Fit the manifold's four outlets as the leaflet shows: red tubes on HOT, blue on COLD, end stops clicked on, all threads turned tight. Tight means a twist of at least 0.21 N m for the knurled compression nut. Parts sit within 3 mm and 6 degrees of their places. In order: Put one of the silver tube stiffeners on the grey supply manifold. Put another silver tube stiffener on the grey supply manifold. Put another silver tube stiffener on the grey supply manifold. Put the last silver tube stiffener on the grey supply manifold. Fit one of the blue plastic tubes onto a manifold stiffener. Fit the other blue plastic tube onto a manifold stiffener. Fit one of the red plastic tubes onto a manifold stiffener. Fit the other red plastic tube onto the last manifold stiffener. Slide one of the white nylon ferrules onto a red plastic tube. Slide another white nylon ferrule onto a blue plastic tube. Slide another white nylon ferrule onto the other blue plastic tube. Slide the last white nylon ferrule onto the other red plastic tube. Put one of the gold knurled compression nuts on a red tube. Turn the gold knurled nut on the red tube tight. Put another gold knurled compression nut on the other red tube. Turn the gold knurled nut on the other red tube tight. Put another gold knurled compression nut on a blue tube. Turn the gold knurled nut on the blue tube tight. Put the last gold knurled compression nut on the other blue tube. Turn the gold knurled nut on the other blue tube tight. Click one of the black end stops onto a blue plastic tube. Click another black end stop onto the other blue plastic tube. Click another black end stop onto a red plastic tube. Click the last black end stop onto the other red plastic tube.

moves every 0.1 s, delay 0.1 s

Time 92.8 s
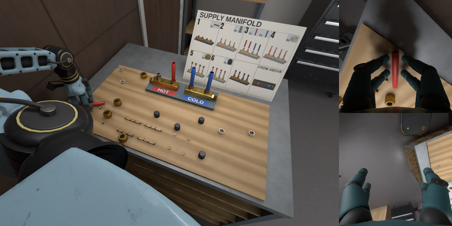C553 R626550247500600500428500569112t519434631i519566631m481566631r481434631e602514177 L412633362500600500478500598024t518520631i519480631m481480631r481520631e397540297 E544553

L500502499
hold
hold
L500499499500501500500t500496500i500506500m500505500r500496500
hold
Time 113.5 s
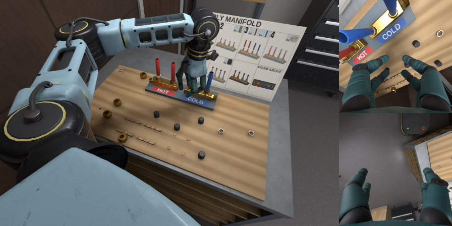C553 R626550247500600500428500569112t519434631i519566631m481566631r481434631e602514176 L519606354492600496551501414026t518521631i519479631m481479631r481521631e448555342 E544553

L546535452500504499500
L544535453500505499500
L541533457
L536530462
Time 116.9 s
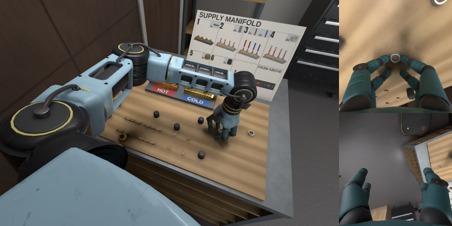C553 R626550247500600500428500569112t519434631i519566631m481566631r481434631e601514177 L545633328492600497545500411021t518517631i519480631m481483631r481517631e474567340 E544553

Lt500496500i500505500m500504500r500496500
Lt500501500i500501500m500504500r500496500
Li500500499m500504500r500496500
Lm500504500r500496500
Lm500504500r500496500
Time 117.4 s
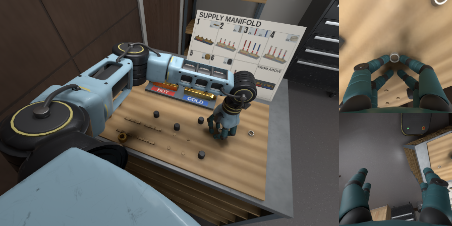C553 R626550247500600500428500569112t519434631i519566631m481566631r481434631e601514177 L545633328492600497545501411019t518515631i519480631m481489631r481510631e474567340 E544553

Li500499500m500504500r500496500
Lm500504500r500496500
Lt500499500i500502500m500502499r500498499
L499499499t500498500i500504499m500503498r500497498
L498492501m500504498r500496498
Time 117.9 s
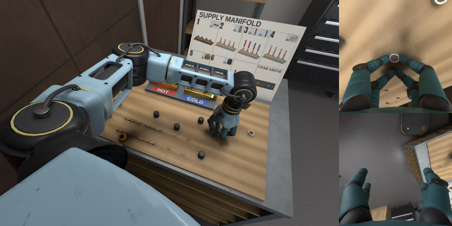C553 R626550247500600500428500569112t519434631i519566631m481566631r481434631e601514177 L545633328492600497545500411019t518515630i519480630m481493631r481507631e474567340 E544553

L497483505i500504499
L494472514500503500500t500498499
L491463524500506500500
L489455533500510500500
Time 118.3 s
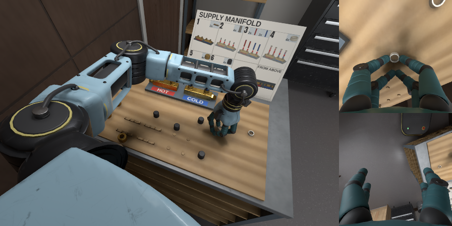C553 R626550247500600500428500569112t519434631i519566631m481566631r481434631e601514176 L544629329492600496545500410017t519515631i519481630m481493630r481507631e473565341 E544553

L487451539500512500500
L487448543500514500500
L486447545500515500500
L485448546500516500500
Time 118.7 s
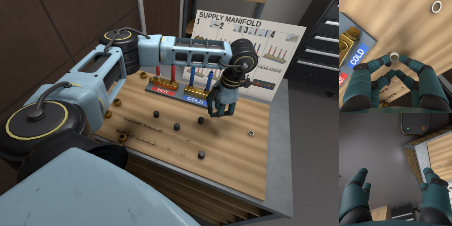C553 R626550247500600500428500569112t519434631i519566631m481566631r481434631e601514176 L540612343492600497532500405017t519514630i519481630m481493631r481506631e467557343 E544553

L485449546500516500500
L485452546501515500500
L486456545501514501500
L487466541501512501500
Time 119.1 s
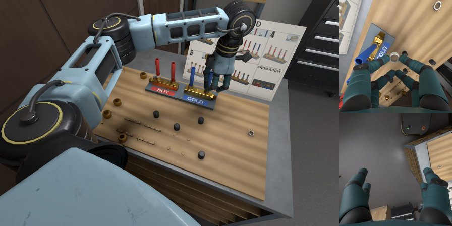C553 R626550247500600500428500569112t519434631i519566631m481566631r481434631e601514176 L537598356492600498517500401017t519514630i519481630m481493631r481506631e466552343 E544553

L488476536500509501500
L491490527
L493502519501503500500
hold
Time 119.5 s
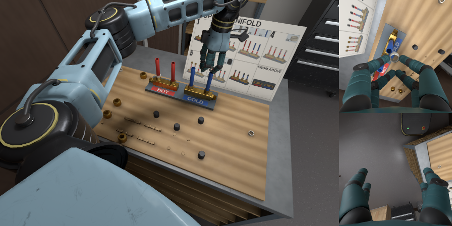C553 R626550247500600500428500569112t519434631i519566631m481566631r481434631e601514176 L533590369491600499506499400017t519514630i519481630m481493631r481506631e467548343 E544553

L497505505
hold
hold
hold
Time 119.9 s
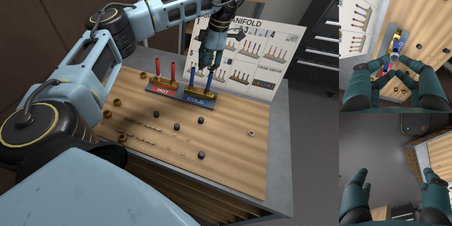C553 R626550247500600500428500569112t519434631i519566631m481566631r481434631e601514176 L532591371491600500505500400017t519514630i519481630m481493631r481506631e466548343 E544553

L502501499
L504502498
L505504498
L505504498
L503505498
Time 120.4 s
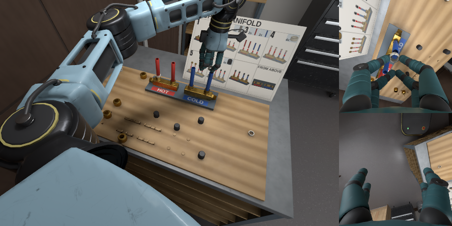C553 R626550247500600500428500569112t519434631i519566631m481566631r481434631e601514176 L533592371491600500505500400017t519514630i519481630m481493631r481506631e468549343 E544553

L501506499
L500506499
L499506499
L499506499
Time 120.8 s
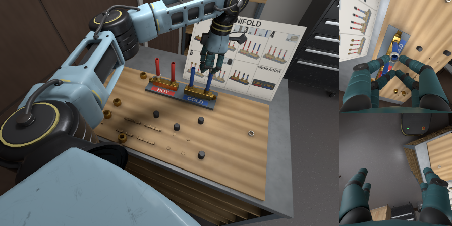C553 R626550247500600500428500569112t519434631i519566631m481566631r481434631e601514176 L534594371491600500505500400017t519514630i519481630m481493631r481506631e468549343 E544553

L499505499
L499506499
L499508499
L499517499
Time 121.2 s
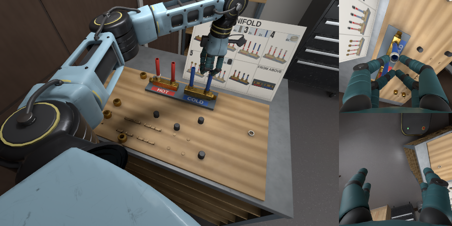C553 R626550247500600500428500569112t519434631i519566631m481566631r481434631e601514176 L534596371491600500505500400017t519514630i519481630m481493631r481506631e468550343 E544553

L499526499
L499534500
L499537500
L499538499
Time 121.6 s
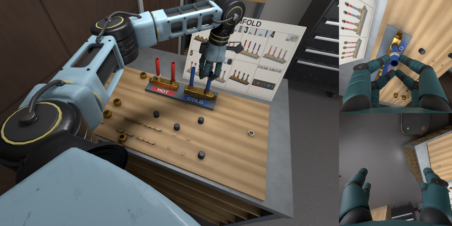C553 R626550247500600500428500569112t519434631i519566631m481566631r481434631e601514176 L534604371491600500505500400017t519514630i519481630m481493631r481506631e467554343 E544553

L499536499
L499528499
L499519499
L499510499
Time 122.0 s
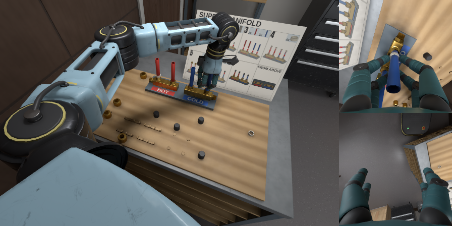C553 R626550247500600500428500569112t519434631i519566631m481566631r481434631e601514176 L534615371491600500505500400017t519514630i519481630m481493631r481506631e467558342 E544553

L499505499
hold
L499501499
hold
